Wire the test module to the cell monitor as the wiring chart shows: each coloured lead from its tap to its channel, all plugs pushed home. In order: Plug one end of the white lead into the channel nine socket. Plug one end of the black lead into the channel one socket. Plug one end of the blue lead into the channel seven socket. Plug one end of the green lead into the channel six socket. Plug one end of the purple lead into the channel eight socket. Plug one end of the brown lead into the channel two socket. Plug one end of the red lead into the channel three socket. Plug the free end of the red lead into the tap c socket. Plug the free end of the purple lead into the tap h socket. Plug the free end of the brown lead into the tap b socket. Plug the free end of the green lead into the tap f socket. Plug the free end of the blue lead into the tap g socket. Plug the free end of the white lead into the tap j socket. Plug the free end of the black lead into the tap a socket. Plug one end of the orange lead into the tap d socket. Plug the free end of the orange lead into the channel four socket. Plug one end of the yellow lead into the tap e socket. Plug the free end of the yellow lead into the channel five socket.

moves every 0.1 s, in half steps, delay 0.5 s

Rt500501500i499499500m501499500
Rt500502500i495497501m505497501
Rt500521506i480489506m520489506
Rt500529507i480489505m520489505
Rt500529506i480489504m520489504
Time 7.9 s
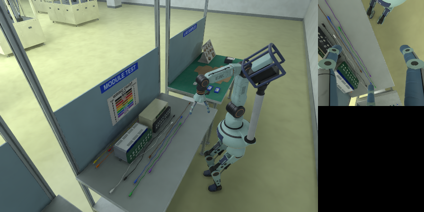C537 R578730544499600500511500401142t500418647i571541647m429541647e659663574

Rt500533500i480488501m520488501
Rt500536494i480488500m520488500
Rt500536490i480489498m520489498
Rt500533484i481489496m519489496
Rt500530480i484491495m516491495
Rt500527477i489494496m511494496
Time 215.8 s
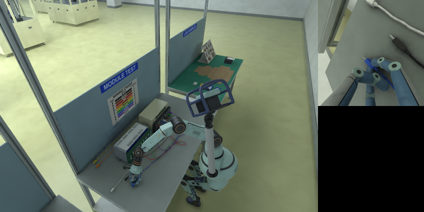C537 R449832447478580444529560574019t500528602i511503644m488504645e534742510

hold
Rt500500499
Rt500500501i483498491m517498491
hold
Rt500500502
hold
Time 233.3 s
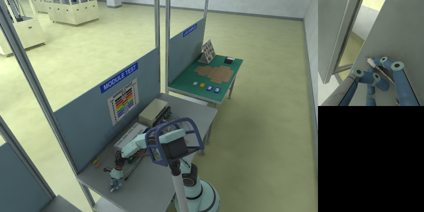C537 R412830439469579448541561568026t500528603i515508646m485509647e494722459

Ri492496500m508495500
Ri483491490m517490490
Ri483491490m517490490
Ri483492489m518493489
Ri481497489m520498489
Ri480499489m521500489
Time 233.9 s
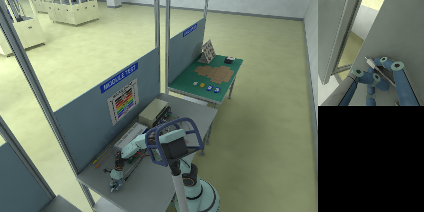C537 R412831438469579448541561568026t500528602i515508646m485509647e493722460

Rt500500498
hold
Rm520499489
hold
hold
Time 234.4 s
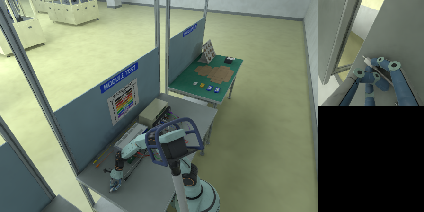C537 R412831438469579448541561568018t500528603i511501644m489501645e493722460

R507476497
R520454491
R550450480
R578458468
R595464463
R602470469
R604474487
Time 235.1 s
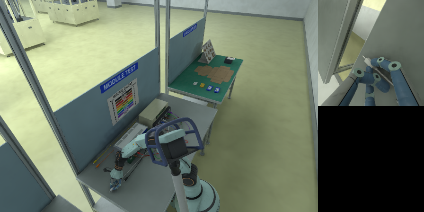C537 R413828438468579448541561568018t500528600i511502644m489501645e494721459

R603476512501502497500
R594478544501514497500
R581482570501524497500
R564488586499532498500
R553492597501534497500
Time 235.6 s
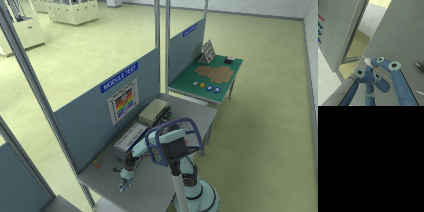C537 R436818431468579448541561568018t500528601i511502644m489501645e514708454

R549492601501534497500
R549492601501534497500
R547492602503536497500
R547492602503536497500
R549494603501538497500
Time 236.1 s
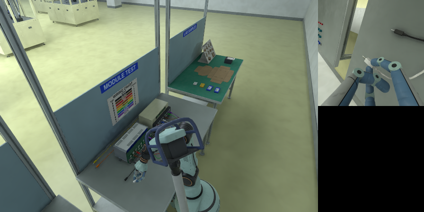C537 R457813447458579456554561558018t500528600i511502644m489501645e536701449

R549494603501538497500
R549496601503538497500
R549498601503536497500
R550500600501536497500
R550500600501538497500
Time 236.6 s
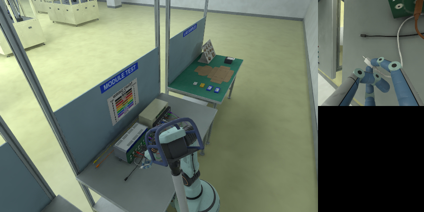C537 R470811474448580471570560538018t500528601i511502644m489501645e540701443

R550500600501538497500
R551500602501538497500
R549500601501538497500
R547500604503538497500
R544502605501540497500
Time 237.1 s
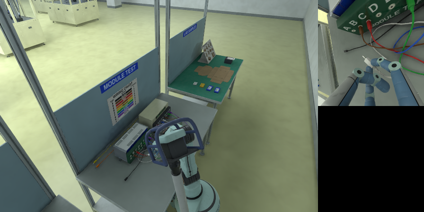C537 R483810501442581490580559513018t500528600i511502644m489501645e536701445

R534506607501540497500
R510512607501538497500
R486520602502536499500
R469530583502528499500
R463538560502516499500
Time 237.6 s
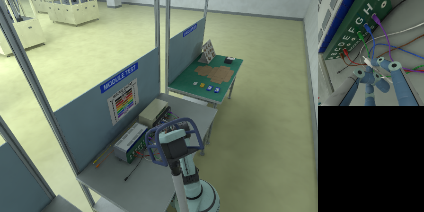C537 R496810529444582510580557484018t500528601i511502644m489501645e533703455

R466540537502508499500
R475536522
R485520511
hold
R500500500
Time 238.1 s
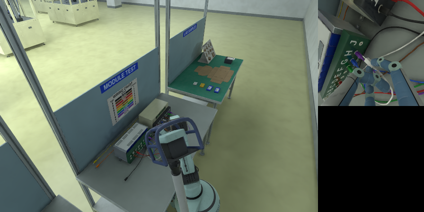C537 R494815554450583525573556461018t500528600i511502644m489501645e531707471

hold
hold
R492500506
R485500511
R487500510
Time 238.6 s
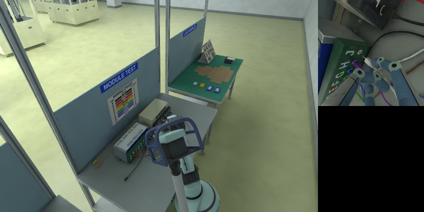C537 R490821558450582527572557460018t500528601i511502644m489501645e528711478

R492500508
R493500505
R493500505
R495500502
hold
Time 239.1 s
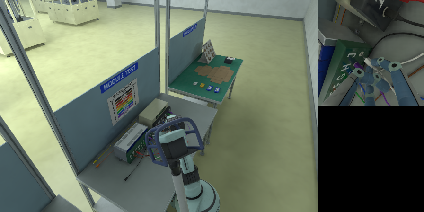C537 R488821560450582527572557460018t500528600i511502644m489501645e527711479

hold
hold
R493500505500498500500
R489498509
R487498510
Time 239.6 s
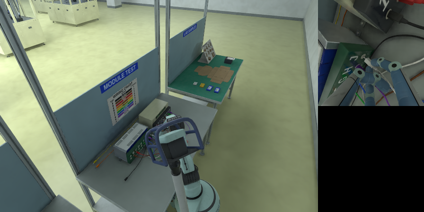C537 R486821561450582527572557460018t500528601i511502644m489502645e527712480

R486498508
R486498508
R484498509
R482500510
R481502511
hold
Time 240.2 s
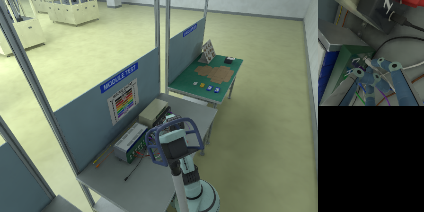C537 R485821562450583526573556461018t500528600i510504644m488503645e526712481

hold
R498504501
R505506498
R504506498
hold
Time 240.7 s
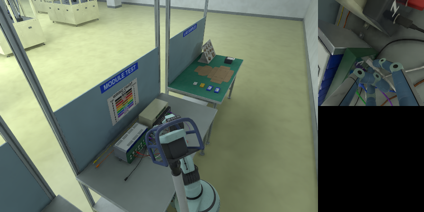C537 R483820563450583526573556461021t500528601i510508644m488507645e526713482

R500502500
hold
Ri499501498m501502498
Rt500500499i508505499m492505499
hold
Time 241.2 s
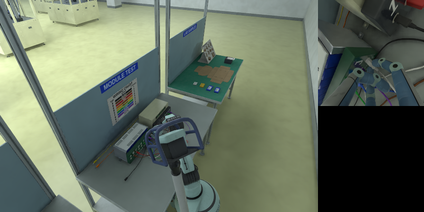C537 R483820563450582526573557461019t500528600i511505644m488505645e526713481

Ri507506498m492506499
Rt500500501i503503501m499502501
Rt500500502i499500503m503500503
Rt500500502i497498503m504498502
Rt500500502m504498502
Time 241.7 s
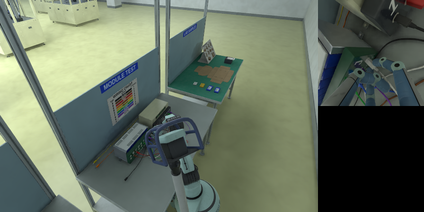C537 R483821563450582526573557461024t500528600i514507643m485506644e526713482

Ri498499501m502499501
hold
Ri499500501
Rm500501500
hold
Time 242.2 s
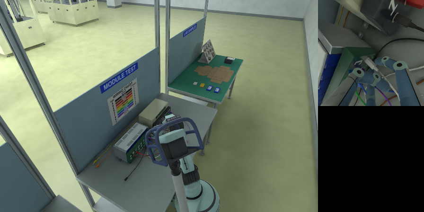C537 R483821563450582526573557461028t500528602i517509645m484508646e526713482

R499496498
R503478492
R505458481500496500500
R490456456500484500500
R470466432500470500500
R460482419500464500500
R458490414501462502500
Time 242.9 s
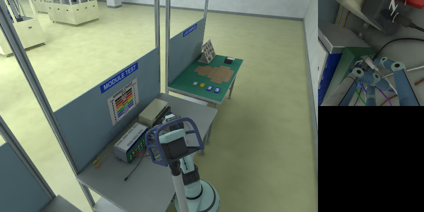C537 R483820562450582526572557461026t500528603i515509646m485509647e526713481

R456496414499462503500
R456498414498462501500
R456500414498462501500
R455502413499462503500
R456500414499462503500
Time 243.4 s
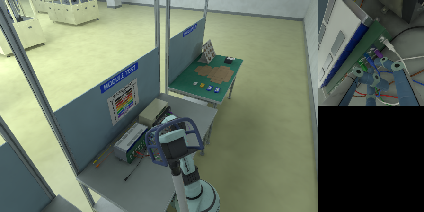C537 R477811546445582516579557478026t500528603i515509646m485509647e528708471

R456500414498462501500
R455500413498462501500
R456500414498462501500
R456500414499462503500
R453500413499462503500
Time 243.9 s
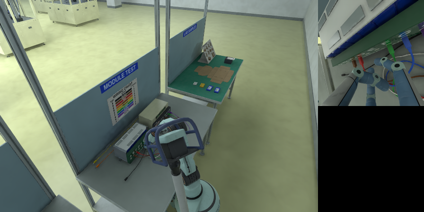C537 R465811522442582496581558506026t500528603i515509646m485509647e528706463

R453500413496462502500
R454500415496462502500
R454504415499462503500
R456510414499462503500
R458522418498462501500
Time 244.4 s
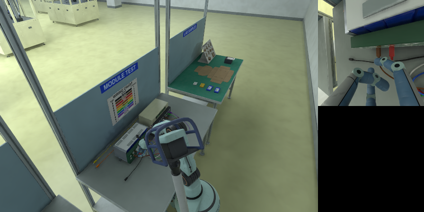C537 R454811498447581477574558534026t500528603i515509646m485509647e527705460

R461536425498464501500
R468552442498470501500
R479558461498480501500
R489552481498490501500
R497542493
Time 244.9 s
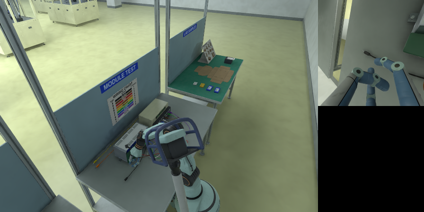C537 R442813474458581459557559557026t500528603i515509646m485509647e522706460

R499526498
hold
hold
hold
R498502501498502501500
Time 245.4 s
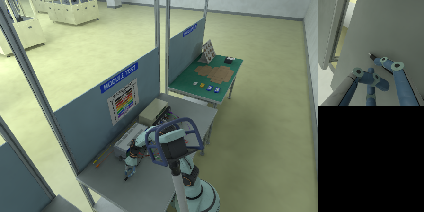C537 R436826462467580450545559567026t500528603i515509646m485509647e510713464

R496506500498504501500
R493512494
R491514489500502500500
R494514492
R498510496
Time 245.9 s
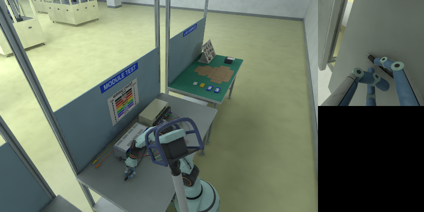C537 R436828462467580450545560567026t500528603i515509646m485509647e508714465

R500506500
R500502500
hold
hold
Ri485491493m515491493
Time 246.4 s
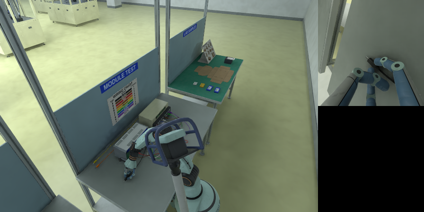C537 R434831460466580450546560565026t500528603i515509646m485509647e506715466

Ri483491490m517490490
Ri484491490m516491490
Ri482495489m518495489
hold
Ri483498491m518498491
Rt500500498
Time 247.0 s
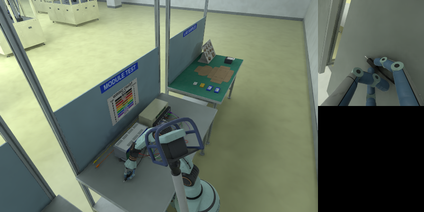C537 R434831460465580451546560565022t500528603i512507645m487507646e505715466

hold
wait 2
Ri501503498m500502498
Rt500500501i508505499m492505499
hold
Rt500500501i508504498m492504498
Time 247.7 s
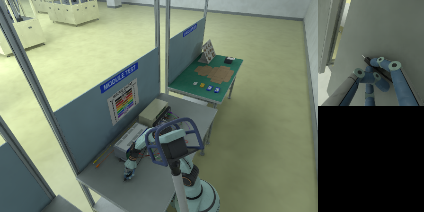C537 R434831460465580451546560565018t500528601i511501643m489501644e505715466

Rt500500501i503503502m497504502
Ri498502504m501503504
Rt500500499i494500503m505501503
Rt500500498i496501503m504500502
Rm503500501
hold
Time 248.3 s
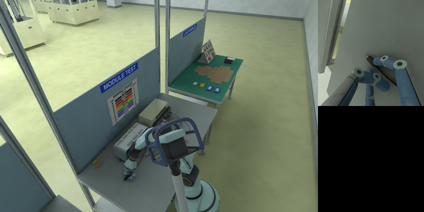C537 R434831460465580451546560565028t500528602i518506641m482506642e505715466

hold
R506486508t500500501
R511474515t500500502
R509480511
R502492504
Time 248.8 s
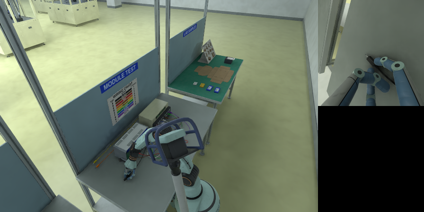C537 R434831460465580451546560565027t500528600i516508646m484509646e505715466

hold
hold
R496508495501506502500
R490514491501512502500
R487516486500510500500
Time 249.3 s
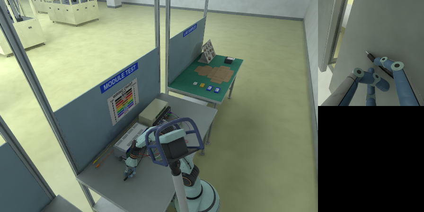C537 R436828463465580451546560565026t500529602i516509647m485509646e508714465

R487516486
R492514491
R497510497
R500506500
hold
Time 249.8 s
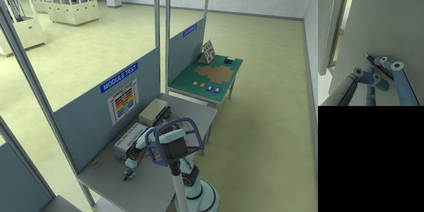C537 R434830461462580453549560563026t500528602i516509647m485509646e507714465

Ri499501500
Ri499502501m501502501
Ri490497500m510496500
Ri484492491m516492491
Ri486494492m513493492
Ri487497492m512497492
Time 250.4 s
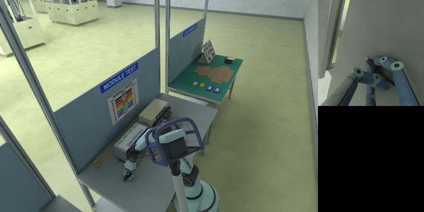C537 R433832460462580453549560562026t500529602i515508646m485508646e505715465

Ri488501494m512501494
Ri489501495
Rt500500499
hold
hold
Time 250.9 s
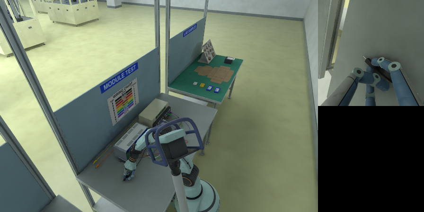C537 R433832460462580453550560562018t500528602i511502645m488502645e505715465

hold
Ri483493489m517493489
hold
Rt500500501i483494490m517494490
Ri483498491m517498491
Ri483499492
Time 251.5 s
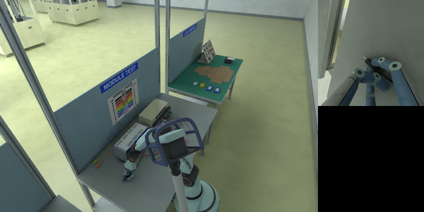C537 R433832460462580453550560562019t500528601i512504645m489504645e505715465

hold
Rt500500498
hold
hold
hold
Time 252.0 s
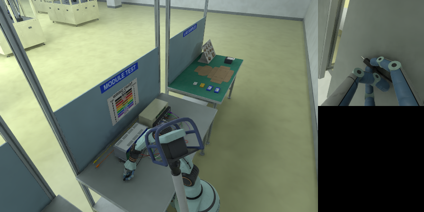C537 R433832460462580453550560562018t500528602i511500643m489500643e505715465

R507476501
R514452503500502500500
R520452506502514504500
R522464510501528508500
R523470512502534510500
R523474514502536510500
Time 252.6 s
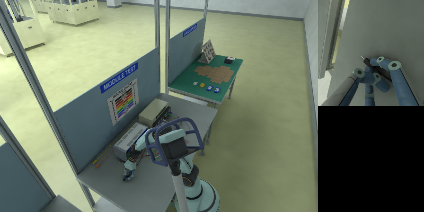C537 R433832460462580453550560562018t500528600i512500644m489500643e505715465

R521476513504536509500
R519478514505536507500
R520478515505538507500
R521480519505538507500
R522484521504538505500
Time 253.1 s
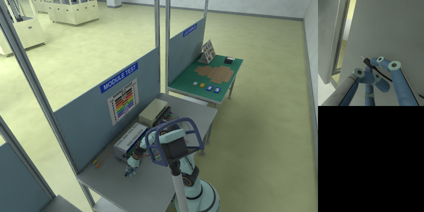C537 R438822462451578461556563554018t500528601i512500644m489500643e518708459

R521488523503538501500
R519490524502538499500
R520494526501538497500
R521496528499538494500
R518498527497536493500
